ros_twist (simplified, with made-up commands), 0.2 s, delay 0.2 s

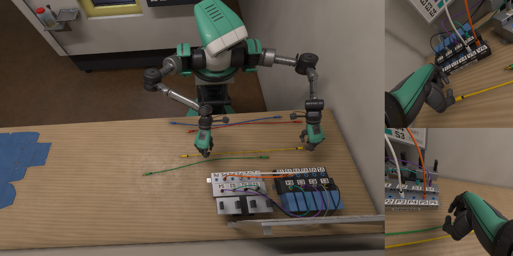R 664 -93 121, 26 25 -94, 88 -45 12, 1, tips 18 34 105, 19 58 106, 6 43 73, -10 40 65, -21 39 59. L 639 396 96, 7 2 -100, -98 -18 -8, 6, tips 17 -32 107, 18 -62 108, 7 -44 75, -10 -40 66, -22 -39 60. Base. Camera 962 -152 1003, -45 -2 -89, 4 100 -5

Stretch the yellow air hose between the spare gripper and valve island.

right_twist: {linear: {x: -0.024, y: -0.168, z: -0.083}, angular: {x: -0.77, y: 0.32, z: 0.52}}
right_gripper: {position: 0.005}
right_thumb: {thumb_x: 0.000, thumb_y: 0.000, thumb_z: 0.000}
right_index: {index_x: 0.000, index_y: 0.000, index_z: 0.000}
right_middle: {middle_x: 0.000, middle_y: 0.000, middle_z: 0.000}
right_ring: {ring_x: 0.000, ring_y: 0.000, ring_z: 0.000}
right_little: {little_x: 0.000, little_y: 0.000, little_z: 0.000}
left_twist: {linear: {x: -0.018, y: 0.037, z: -0.048}, angular: {x: 0.37, y: 0.10, z: -0.26}}
left_gripper: {position: 0.006}
left_thumb: {thumb_x: 0.000, thumb_y: 0.000, thumb_z: 0.000}
left_index: {index_x: 0.000, index_y: 0.000, index_z: 0.000}
left_middle: {middle_x: 0.000, middle_y: 0.000, middle_z: 0.000}
left_ring: {ring_x: 0.000, ring_y: 0.000, ring_z: 0.000}
left_little: {little_x: 0.000, little_y: 0.000, little_z: 0.000}
cmd_vel: {linear: {x: 0.000, y: 0.000}, angular: {z: 0.00}}
